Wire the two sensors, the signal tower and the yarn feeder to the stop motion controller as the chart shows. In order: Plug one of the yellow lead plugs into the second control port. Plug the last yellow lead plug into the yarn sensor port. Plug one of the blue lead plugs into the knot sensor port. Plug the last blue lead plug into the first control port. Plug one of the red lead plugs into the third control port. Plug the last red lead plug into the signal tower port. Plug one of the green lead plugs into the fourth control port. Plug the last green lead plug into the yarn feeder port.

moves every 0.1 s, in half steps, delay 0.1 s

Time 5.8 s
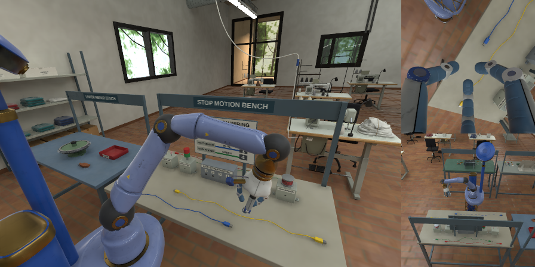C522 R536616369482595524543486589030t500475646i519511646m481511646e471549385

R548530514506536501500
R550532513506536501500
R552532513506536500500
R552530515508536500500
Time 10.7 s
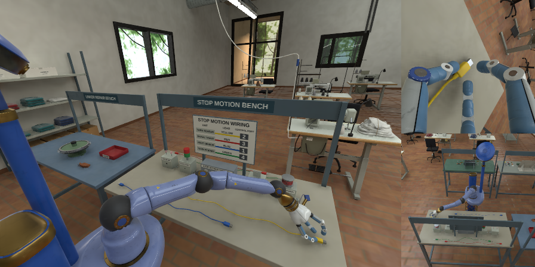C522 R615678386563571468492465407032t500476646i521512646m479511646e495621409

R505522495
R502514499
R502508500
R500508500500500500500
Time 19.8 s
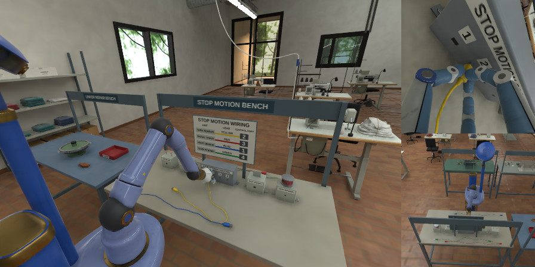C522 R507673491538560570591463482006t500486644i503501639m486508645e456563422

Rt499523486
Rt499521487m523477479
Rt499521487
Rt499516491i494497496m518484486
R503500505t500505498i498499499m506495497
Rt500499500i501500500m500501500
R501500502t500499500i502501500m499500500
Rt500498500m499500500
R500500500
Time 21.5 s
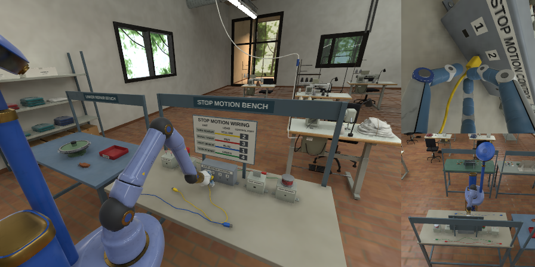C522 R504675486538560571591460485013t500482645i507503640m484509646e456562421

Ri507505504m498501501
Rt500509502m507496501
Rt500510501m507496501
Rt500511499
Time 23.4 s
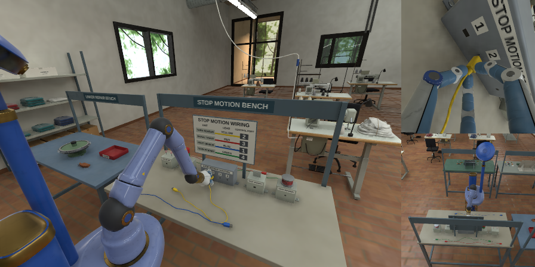C522 R505675486538560570591460485010t500491647i518510646m491504648e456562421

R510498519t500502500m502499499
R509498521t500503500m504499498
R510500519t500504500m505499497
R510498517t500506499m507500496
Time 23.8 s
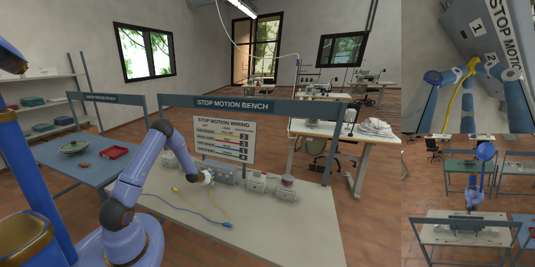C522 R506675488538560570591460485011t500490647i518510646m491504647e457563422

R510496517t500507498m510500496
R512496517t500508497m512500495
R512494517
hold
R512492517
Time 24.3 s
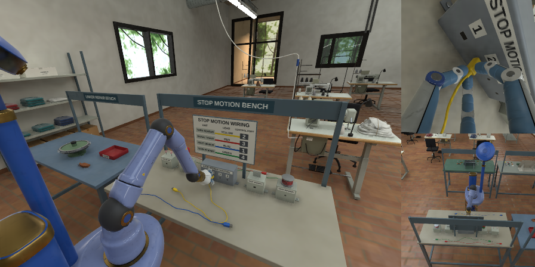C522 R506675489537561570591461486010t500491648i518510646m490504647e457563422

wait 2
R511494515t500494499i494497501m497503500
R509494513t500487498i499500500m491507499
R505494505t500484498i502501501m488509500
R497496495t500486499i503502500m489509500
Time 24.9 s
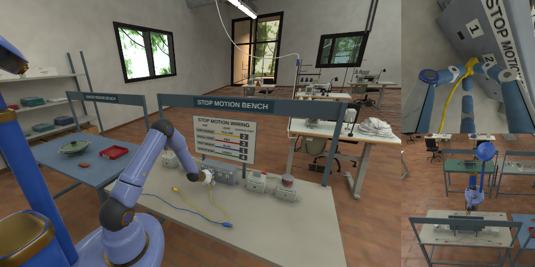C522 R507675489537561570591461486017t500484646i515509647m486507646e457563422

R488492481t500493500m496503501
R484480471t500501501m501499501
R483466467t500504501i501500500m502498500
R482458465t500504501
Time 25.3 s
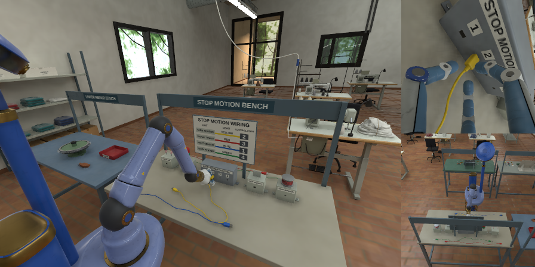C522 R504671485538560571591460485030t500475646i518511647m480512647e456560420

R485462469
R488476481t500501500e482478483
R494488490
hold
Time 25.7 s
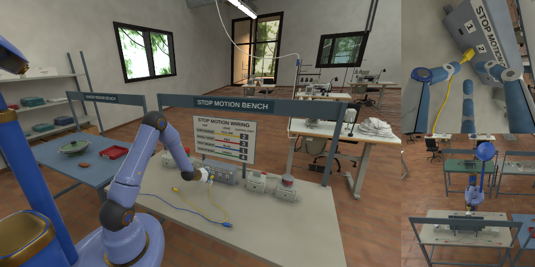C522 R501665479538560571591460485027t500478647i519511647m481511646e452553414

hold
hold
R499498498500496500500t500498500i502501500m498501500
R493496494498490500500
R486494488498482501500
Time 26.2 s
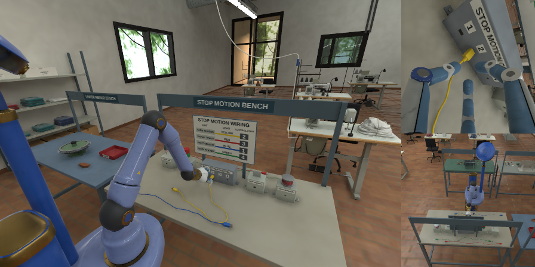C522 R501664479537560571591460486028t500478647i519511647m481511646e452552413

R479492484498476501500
R471490483498470501500
R463490483496466501500
R455492483496464501500
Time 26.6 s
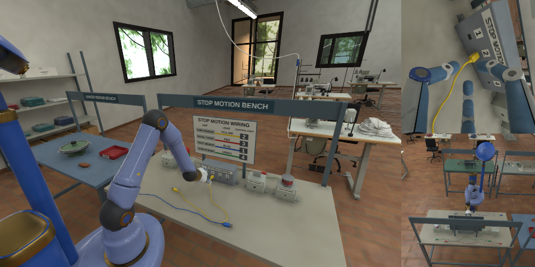C522 R496663476525561575592460502031t500476647i521512647m479512646e455550407

R446496485495462503500
R441498487495462503500
R440498491496462501500
R438502493496462501500
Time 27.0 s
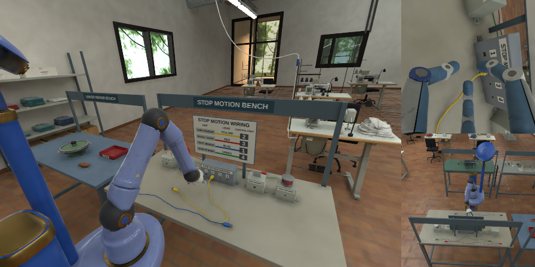C522 R485662473504564577588461528031t500476647i521512647m479512646e456547402

R435504494496462501500
R437508495496462501500
R439510497496462499500
R445514499496462499500
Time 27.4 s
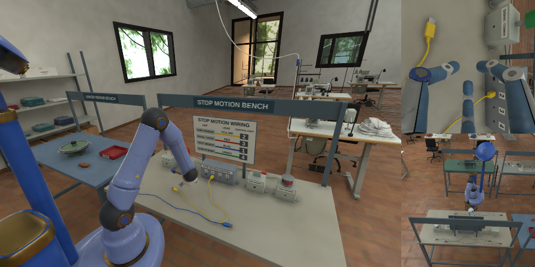C522 R470662471483566573577462552031t500476647i521512647m479512646e456547401

R449516500494462500500
R457520500494462499500
R467524502496464499500
R475524502496468499500
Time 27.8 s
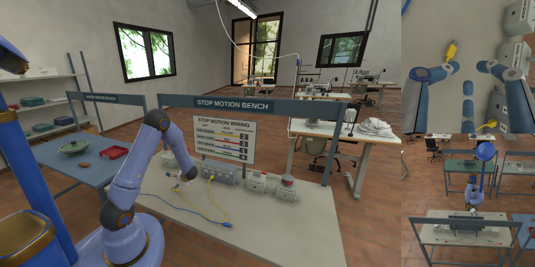C522 R459666471465569563559463572031t500476647i521512647m479512646e457549404

R484522500496472499500
R490516500498480500500
R496512501498486500500
hold
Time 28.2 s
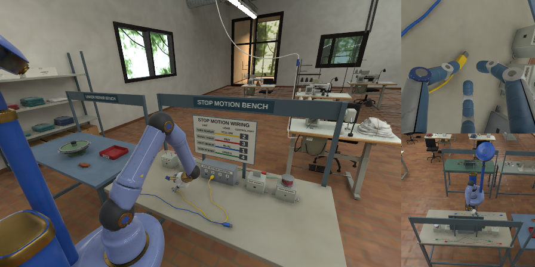C522 R454671470453570554542465583031t500476647i521512647m479512646e460554409

hold
hold
R497504503500496500500
R494510507500492500500
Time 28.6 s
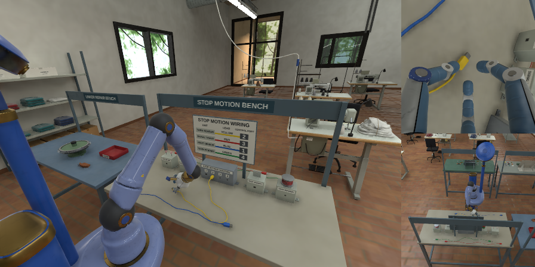C522 R454671471452571552540465585031t500476647i521512647m479512646e460554410

R492518515500488500500
R489524518500484500500
R490528516500486500500
R493526511500492500500
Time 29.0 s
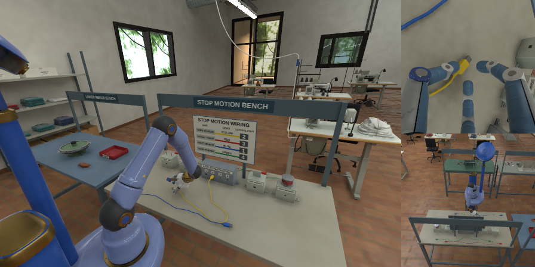C522 R452675473447571547532465588031t500476647i521512647m479512646e461558414

R495522505502496500500
R495518503
R498514501500500498500
R500508502
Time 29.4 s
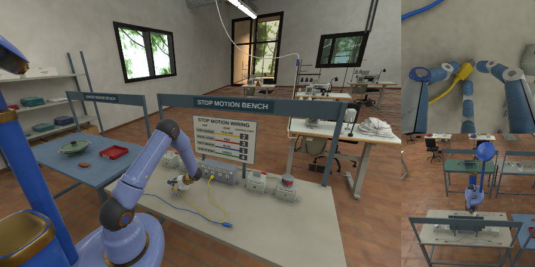C522 R451680475445570545528465589031t500476647i521512647m479512646e463563417

Rt500498501
R501506502t500497501
Rt500496502
Rm499500501
Rt500499502i497498500m501499501
Rt500505501i492496499m506496500
Ri495497499m505497500
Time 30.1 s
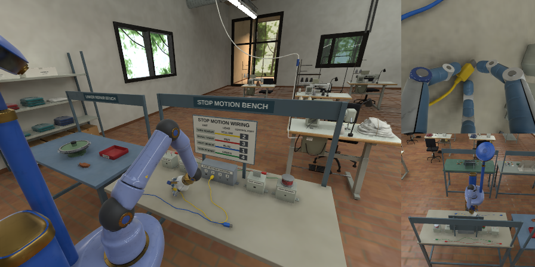C522 R451681475445571545528465589029t500479646i520511647m480512646e463563417

Rt500508497i487493494m512492494
Rt500516491i477487485m522486485
Rt500521487i472484479m529482478
Rt500518490i483490488m523483483
